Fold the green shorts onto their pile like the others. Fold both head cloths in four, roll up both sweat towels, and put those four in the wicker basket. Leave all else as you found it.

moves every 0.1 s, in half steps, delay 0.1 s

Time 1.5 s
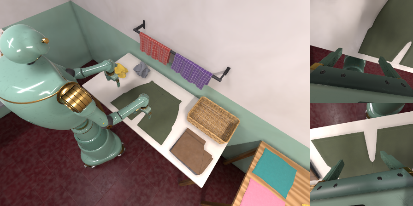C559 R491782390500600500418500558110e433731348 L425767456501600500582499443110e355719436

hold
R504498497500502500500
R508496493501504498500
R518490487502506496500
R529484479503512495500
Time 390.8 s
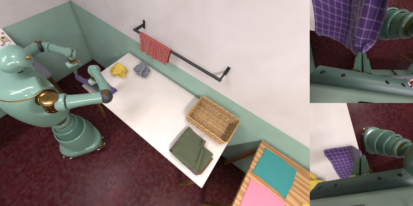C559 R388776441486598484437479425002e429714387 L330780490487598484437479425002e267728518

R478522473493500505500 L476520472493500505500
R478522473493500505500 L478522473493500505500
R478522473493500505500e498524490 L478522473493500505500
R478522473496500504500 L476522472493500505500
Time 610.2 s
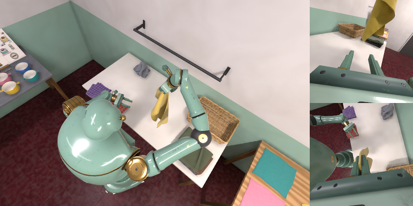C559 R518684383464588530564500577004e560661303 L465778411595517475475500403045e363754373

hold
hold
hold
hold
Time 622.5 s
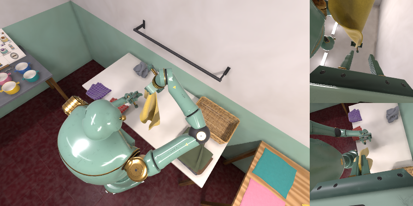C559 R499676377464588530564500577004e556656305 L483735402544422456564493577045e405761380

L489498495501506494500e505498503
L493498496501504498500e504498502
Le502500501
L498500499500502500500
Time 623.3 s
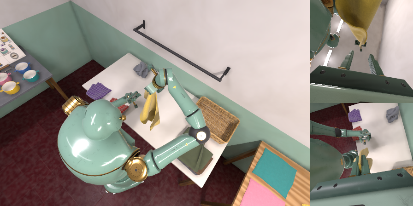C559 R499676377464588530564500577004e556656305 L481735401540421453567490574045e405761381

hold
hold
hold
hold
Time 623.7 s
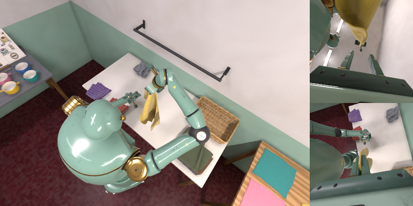C559 R499676377464588530564500577004e556656305 L481735401540421453567490574045e405761381

hold
L501498498499500497500
L504496497
L510494494497500496500
L513492491495500493500
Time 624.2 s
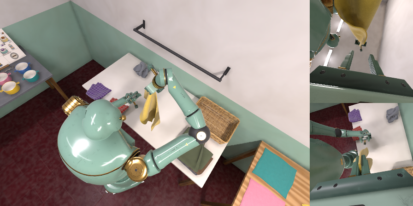C559 R499676377464588530564500577004e556656305 L482734401538420454567490574045e407761380

L516488486494500490500
L519484485494500490497
L522484484492500489500
L522482484493500487500
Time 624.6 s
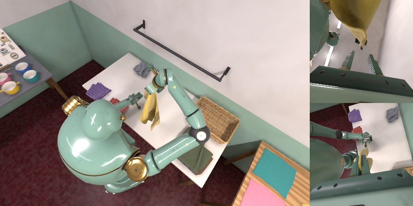C559 R499676377464588530564500577004e556656305 L485732398533415458566489574042e411761378

L521480486493500487500
L521480486492500489500
L521480481493502492500
L519478480496502494500
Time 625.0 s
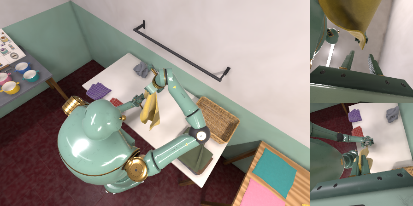C559 R499676377464588530564500577004e556656305 L490728395525410463565487575042e418761375

L517476480496500494500
L515474479496500494500
L514472480
L513472484
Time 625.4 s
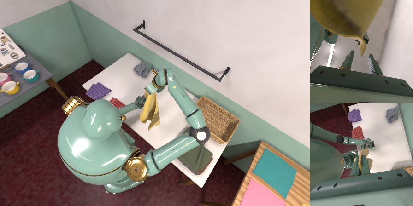C559 R499676377464588530564500577004e556656305 L495721390520408465565486574042e423760371

L510470485
L508468484
L507468486
L506468488
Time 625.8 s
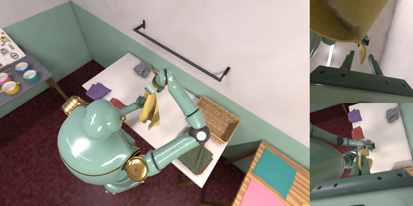C559 R499676377464588530564500577004e556656305 L497714387520408465565486574042e424761368

L505470491
L501476494
L500482496
L499490497
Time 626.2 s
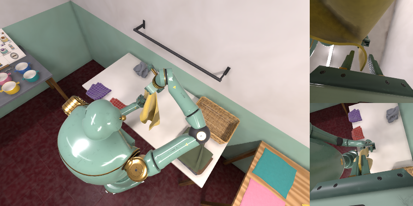C559 R499676377464588530564500577004e556656305 L497709385520408465565486575042e424761366

L499496497
hold
hold
hold
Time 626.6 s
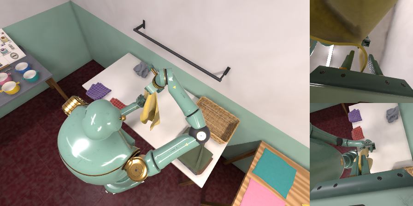C559 R499676377464588530564500577004e556656305 L497708385520408465565486575042e424761366

hold
hold
hold
hold
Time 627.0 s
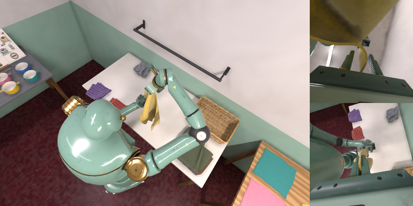C559 R499676377464588530564500577004e556656305 L497709385520408465565486575042e424761366

L500498500500500500479
hold
hold
hold
L498500499500500500479
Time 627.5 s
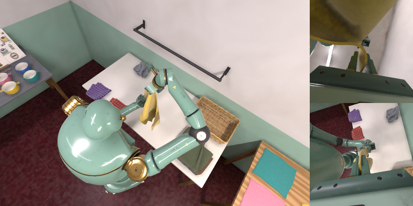C559 R499676377464588530564500577004e556656305 L498708385521408465565486575021e424761366

hold
hold
hold
hold
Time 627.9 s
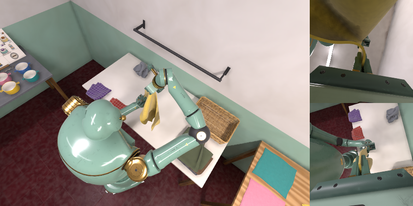C559 R499676377464588530564500577004e556656305 L497708385521408465565486575003e424761366

hold
hold
hold
hold
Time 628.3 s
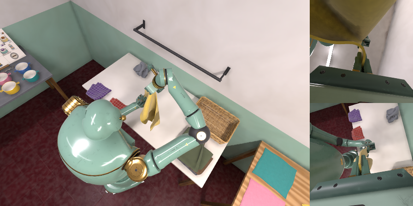C559 R499676377464588530564500577004e556656305 L497708385521408465565486575003e424761366

hold
hold
hold
R501502498502500501500 L500500500
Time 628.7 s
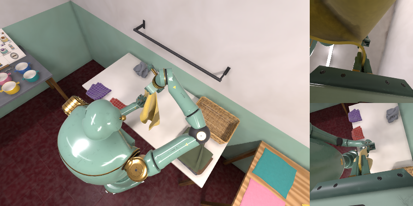C559 R499676377464588530564500577004e556656305 L497708385521408465565486575003e424761366

R504504497503500504500 L497504501503500504500
R506510496505500507500 L496506503505498507500
R510514494508500511500 L495510506508498511500
R513520493512500513500 L494514508510498516500
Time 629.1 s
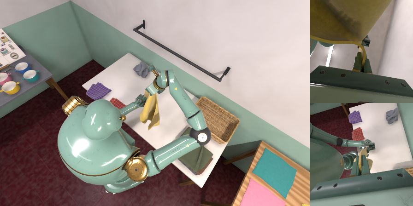C559 R500678376460586533564500577004e560661302 L497710386524410463565487575003e422762367

R513526491512500515500 L492516507512498520500
R513528491512500515500 L491516509515498519500
R515530492514500516500 L491516509515498519500
R517532493513500518500 L491514509512498520500
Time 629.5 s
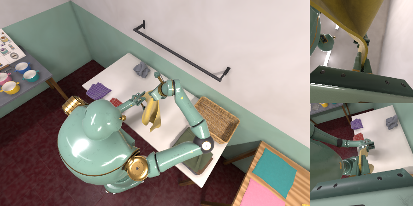C559 R503684374451577541564500577004e566672295 L495713388537419455566489575003e414762372

R515530492513500518500 L492514507512498520500
R515532492514500516500 L493514505514498521500
R514534494514500516500 L492514507514498521500
R514534494513500518500 L492512507512498520500
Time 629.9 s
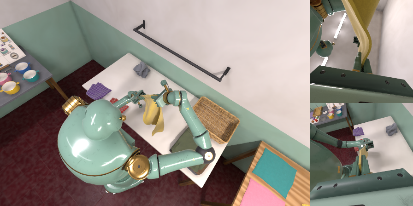C559 R507690373443567548564500577004e569682288 L494716389548429449566491575003e408762376

R514534494515500519500 L494512508512498520500
R513534496516500517500 L495510506514498521500
R513534496514500516500 L494510504514498521500
R511536496513500518500 L493510505514498521500
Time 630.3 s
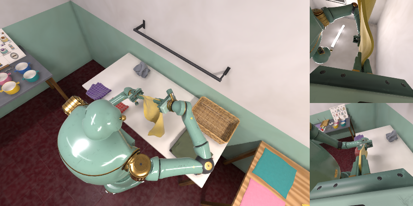C559 R510698372435552555564499577004e570694278 L493719391559443443566493575003e401761381

R511536496513500518500 L495510506512498520500
R513538497514500516500 L496508504512498520500
R513538497514500516500 L496508503514498521500
R510538498513500518500 L497508501514498521500
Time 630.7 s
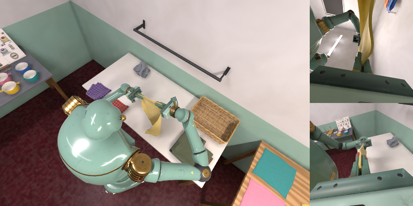C559 R513707371428535560564500577004e568707269 L492721392569462438566496575003e393757388

R509538500515500519500 L497508501513498518500e485488521
R507538499516500517500 L499508502513498518500e486486522
R507538499514500516500 L500508500514498521500e485482526
R506536501514500516500 L498508499514498521500
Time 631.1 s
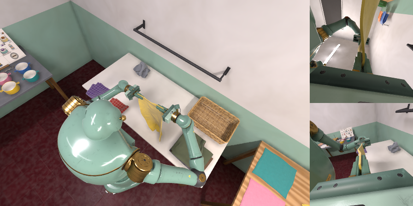C559 R515716371425518563564500577004e564718265 L492723393574479436565497576003e389754393

R505536503513500518500 L499506502512498520500
R505532503511500514500 L500504500510500516500
R504524502508500511500 L500504500509500513500
R500516500505500507500 L498502499507498508500
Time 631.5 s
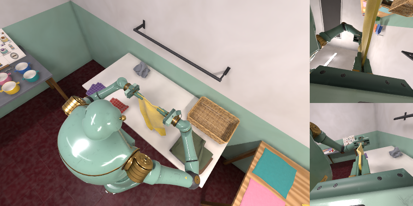C559 R517724372423504564564500577004e559727264 L492725393576495436564499576003e387750398

R500510500504500504500 L498502499504498506500
L498500499501500503500
hold
L500500500
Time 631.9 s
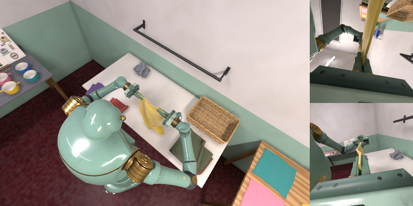C559 R517726372423500564564500577004e558729264 L491725393577500436564499577003e386749399

hold
hold
hold
hold
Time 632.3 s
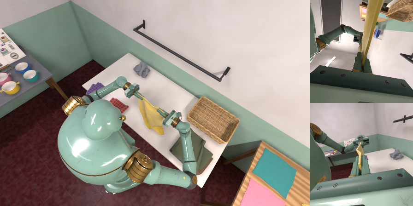C559 R517725372423500564564500577004e558729264 L491725393577500436564499577003e387749399

hold
hold
hold
R500496500 L500496500
R499490502 L499490502
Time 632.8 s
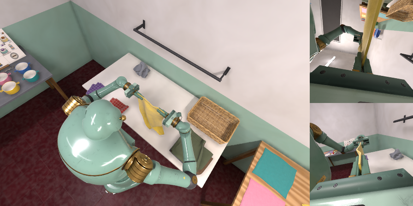C559 R517725372423500564564500577004e558729264 L491725393577500436564499577003e387749399

R498484504 L497482505
R497476505 L496476507
R497468510 L495468509
R496462512 L496460512
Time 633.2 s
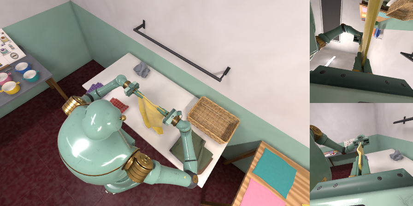C559 R516720373423500564564500577004e560727266 L491720394577500436564499577003e387747402

R496460512 L496456512
R497458510 L496458512
R497456510e512478515 L495458513
R496456512 L495456513
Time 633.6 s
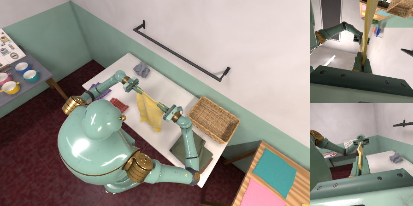C559 R516712375423500564564500577004e561725269 L490712397577500436564499577003e388745405

R498458513 L495456513
R496458512 L495456513
R496458512 L495456513
R497458510 L496456512
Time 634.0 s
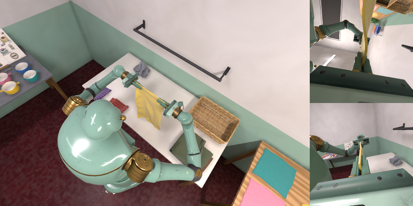C559 R515703378423500564564500577004e564720273 L489702400577500436564499577003e390741409

R499456511 L496458512
R498456513 L495458513e515484514
R496458512 L495456513
R497460510 L496458512
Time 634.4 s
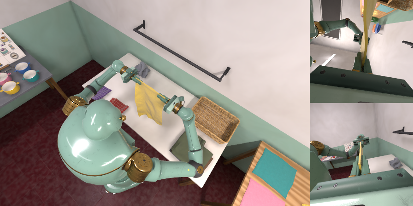C559 R515692381423500564564500577004e566715278 L489692403577500436564499577003e394735414

R498466508 L495466509
R499474506 L496472507
R498482504 L497480505
R499488502 L498488504
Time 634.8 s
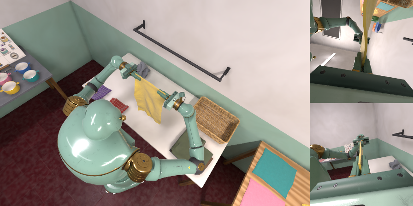C559 R514687383423500564564500577004e566712281 L488686405577500436564499577003e395732416

hold
hold
hold
hold
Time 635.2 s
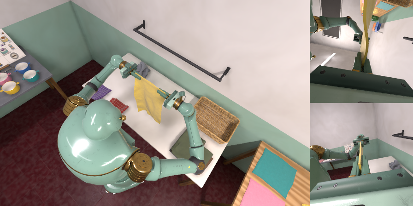C559 R514686383423500564564500577004e566712281 L488685405577500436564499577003e395732417

hold
hold
hold
hold
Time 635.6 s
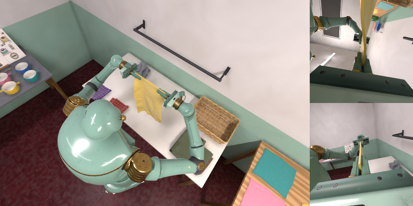C559 R514686383423500564564500577004e566712281 L488685405577500436564499577003e395732417

hold
R501498498493500505500 L497498501492500507500
R501498498485500512500 L497498501482500513500
R501500498476500521500 L500500500474498520500
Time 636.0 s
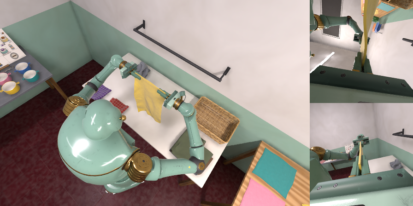C559 R514686383423500564564508577004e567711281 L488685405577500436564508576003e395731417

R501500498468500528500 L500500500469498527500
R499498497460500534500 L498498499460500534500
R498498499454500537500 L497498501453500539500
R500498500448500541500 L497500501448500541500
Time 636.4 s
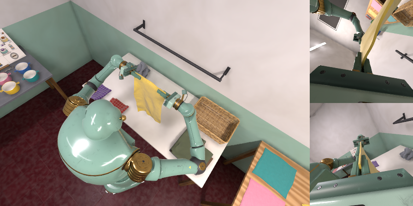C559 R514686383423499564557545569004e567709280 L488685405577500436557545569003e394730417

R501500498446500544500e507474490 L498500499446500544500e498500499
R501500498445502546500 L498498499445500546500
R501498498443500545500 L498498499443500545500
R499498497445500546500 L498500499443500545500
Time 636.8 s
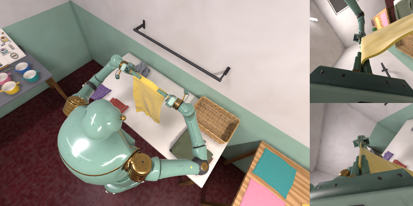C559 R514686383423500564533585540004e569704279 L488685405577499436534585540003e393730418

R498500499445500546500 L498500499444500548500
R499500497445500546500 L500498500444500548500
R501498498445500546500 L500498500443500545500
R501498498443500545500 L498500499443500545500
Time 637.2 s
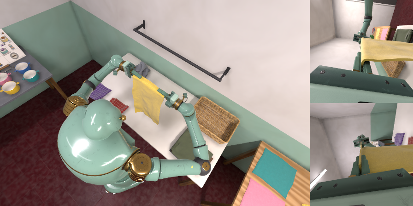C559 R514686383424499564499600500004e569700278 L488685405577499436500600499003e391728419

R500498500443500545500 L498500499445500546500
R498498499445500546500 L498498499445500546500e496494504
R499500497445500546500 L497498501445500546500
R501500498445500546500 L500500500445500546500
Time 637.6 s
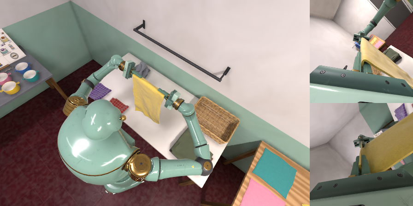C559 R514686383424500565469588464004e570696278 L488685405577499436470588463003e390727419

R501498498445500546500 L500500500444500548500
R501498498445498546500 L498498499443500547500
R498498499446498544500 L498498499443500545500
R498498499446500544500 L497500501445500546500
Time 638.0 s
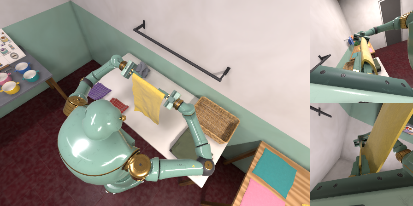C559 R514686383423500564442543431004e570691277 L488685405577499436443543431003e387723421

R499498497445500546500e499472497 L497500501445500546500e493492501
R501500498447500543500 L498498499447500543500
R501500498451500540500 L498500499451500540500
R500498500457500536500 L500500500456500538500
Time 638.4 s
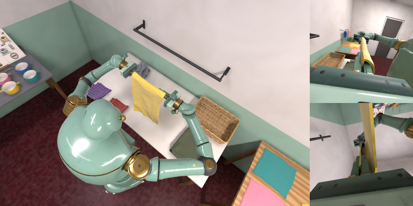C559 R514686383423500564436498424004e570687277 L488685405577499436436499423003e386722421

R500498500461500532500 L500498500460500534500
R500500500468500528500 L498500499466500528500
R498502499472500524500 L498502499470500523500
R498504499473500522500 L500504500473500522500
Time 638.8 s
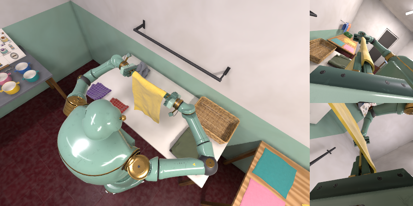C559 R514686384424500564441459430004e570683277 L488685405577499436442459430003e384719422

R500508500473500522500 L501508503473500522500
R501508503474500520500 L501510503473500522500
R501510503476500521500 L501510503473500522500
R501514503475500523500 L501512503475500523500
